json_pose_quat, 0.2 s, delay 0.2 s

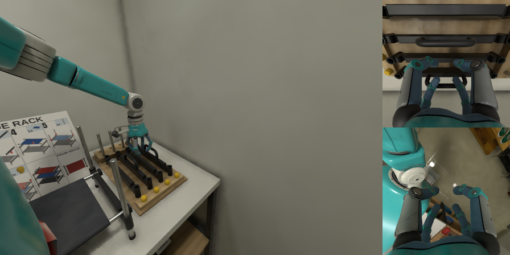R -81 -306 709, -1 -19 -98, -100 0 1, 40, tips 0 -27 123, 27 0 123, 0 27 123, -27 0 123. L 392 603 99, 0 0 -100, -72 70 0, 42, tips 0 28 123, 28 0 123, 0 -27 123, -27 0 123. Base. Head 43 23. Camera 143 63 438, 67 63 -39, 68 -73 0
{"right": {"position": [-0.081, -0.306, 0.709], "rotation": [0.072, 0.704, -0.703, 0.065], "gripper": 0.040, "thumb": [0.000, -0.027, 0.123], "index": [0.027, 0.000, 0.123], "middle": [0.000, 0.027, 0.123], "ring": [-0.027, 0.000, 0.123]}, "left": {"position": [0.392, 0.603, 0.099], "rotation": [0.001, -0.388, 0.922, 0.001], "gripper": 0.042, "thumb": [0.000, 0.028, 0.123], "index": [0.028, 0.000, 0.123], "middle": [0.000, -0.027, 0.123], "ring": [-0.027, 0.000, 0.123]}, "base": [0.000, 0.000, 0.000], "head": [0.749, 0.401]}

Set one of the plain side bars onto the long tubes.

{"left": {"position": [0.392, 0.602, 0.050], "gripper": 0.041, "thumb": [0.000, 0.027, 0.123], "index": [0.027, 0.000, 0.123]}, "head": [0.746, 0.401]}
